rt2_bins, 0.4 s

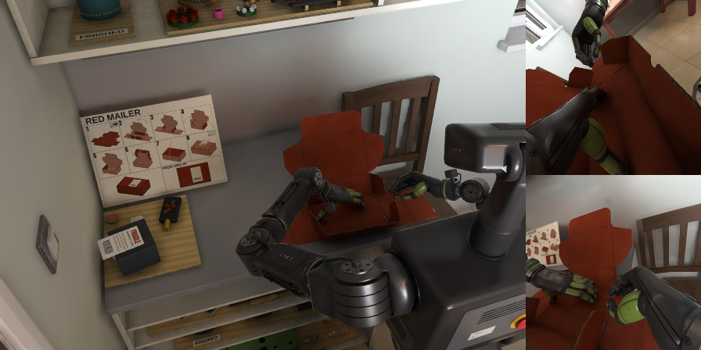R 473 -147 848, 14 80 -59, 99 -10 10, 10, tips 17 43 119, 21 64 123, 4 73 124, -13 81 122, -27 81 110. L 504 24 777, 3 -2 -100, -8 100 -2, 96, tips 15 37 105, 21 -130 107, 4 -130 108, -13 -131 105, -31 -125 83. Base. Camera -335 487 1794, 72 -19 -66, -29 -96 -3

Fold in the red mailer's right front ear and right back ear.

0 117 121 152 93 124 123 159 128 128 128 128 128 128 128 128 128 128 128 128 128 128 128 128 128 128 128 128 128 0 128 128 128 128 128 128 128 128 127 128 128 128 128 128 128 128 128 128
